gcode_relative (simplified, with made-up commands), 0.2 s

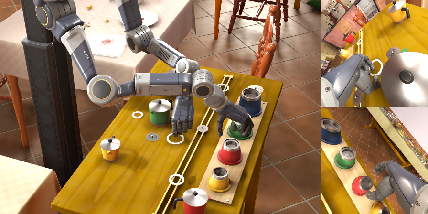R 667 -154 121, 0 0 -100, 89 45 0, 63, tips 15 7 124, 24 86 125, 6 86 125, -10 40 66, -21 39 60. L 456 -90 9, 0 0 -100, -18 98 0, 7, tips 18 -31 107, 18 -63 108, 6 -43 74, -10 -40 66, -21 -39 60. Base. Camera 908 -1452 1159, -29 76 -59, 93 36 0

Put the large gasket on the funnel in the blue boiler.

T1 G91 G1 X0.0 Y0.0 Z0.0 A0.0 B0.0 C0.0 S63.4
T2 G91 G1 X-1.2 Y0.8 Z-9.4 A0.5 B0.2 C0.0 S6.3
